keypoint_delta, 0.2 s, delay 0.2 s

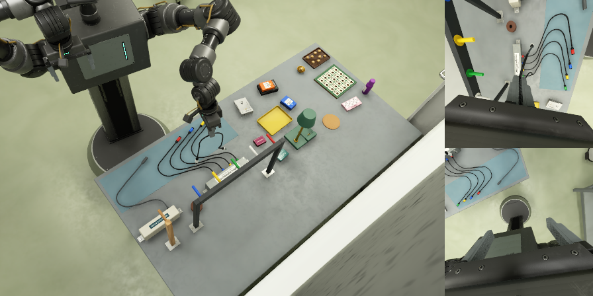R -424 954 787, 0 100 0, -88 0 -48, 110. L 41 1145 681, 13 97 -18, -38 22 90, 4. Camera 1477, 6 88 47, 100 -7 0

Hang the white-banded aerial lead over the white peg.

R500500500 L573479502521495484523493496
